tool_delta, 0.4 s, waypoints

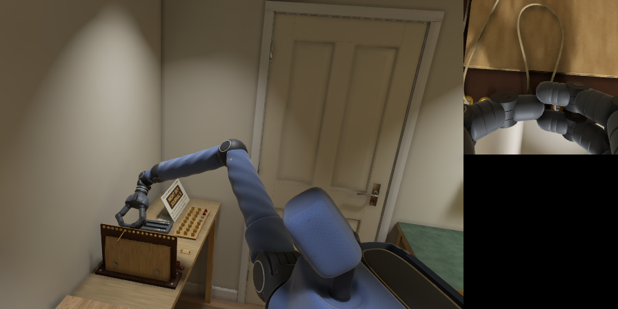R -404 851 1322, -15 59 -79, 98 1 -18, 0, tips 0 -8 157, 15 5 159, -15 7 161. Base. Camera 1073, 2 33 94, 100 -7 0

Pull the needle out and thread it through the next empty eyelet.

R500500500500500500501t500496500i500505500m500502499 B500500500
